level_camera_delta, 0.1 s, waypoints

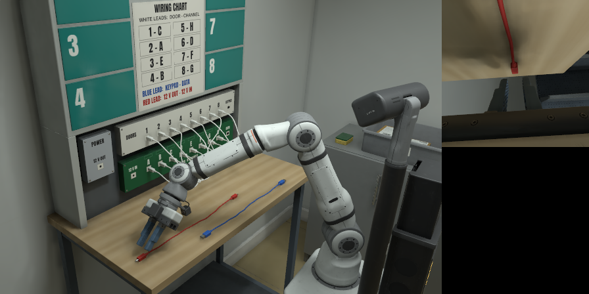R -201 731 943, -46 69 -57, 78 1 -62, 22. Base. Camera 774, 1 41 91, 100 -2 0

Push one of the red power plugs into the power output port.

R495527495500502500500 B500500500
